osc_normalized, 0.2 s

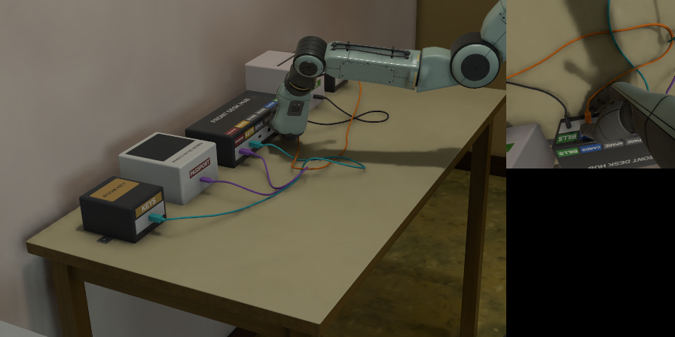R 763 -110 57, 51 -78 -35, -1 40 -92, 1, tips 27 50 148, 28 92 151, 7 49 77, -13 45 71. Base. Camera 340 1756 805, 24 -88 -42, -97 -24 -5

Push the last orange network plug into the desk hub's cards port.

[0.000, 0.000, 0.000, 0.000, 0.000, 0.000, 0.96, 0.000, 0.000, 0.000, 0.000, 0.000, 0.000, 0.000, 0.000, 0.000, 0.000, 0.000, 0.000, 0.000, 0.000, 0.000]
